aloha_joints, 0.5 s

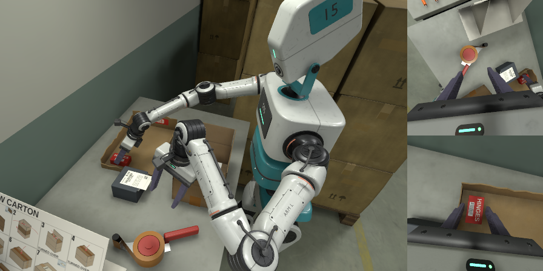R joints 75 2 -97 34 67 -55 -130, 716 -104 46, 45 -6 -89, -13 -99 0, 64. L joints 74 57 -54 119 81 -107 -64, 445 270 278, 24 0 -97, 85 -49 21, 75. Torso joints 399. Base. Camera 366 755 911, -2 -78 -62, -99 -5 10
[1.294, 1.002, -0.936, 2.070, 1.416, -1.862, -1.123, 0.59, 1.314, 0.030, -1.697, 0.593, 1.164, -0.955, -2.261, 0.50, 0.399, 0.000, 0.000, 0.000]

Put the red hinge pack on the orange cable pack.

[1.294, 1.002, -0.936, 2.070, 1.416, -1.861, -1.123, 0.59, 1.271, -0.010, -1.691, 0.503, 1.158, -0.909, -2.296, 0.50, 0.400, 0.000, 0.000, 0.000]
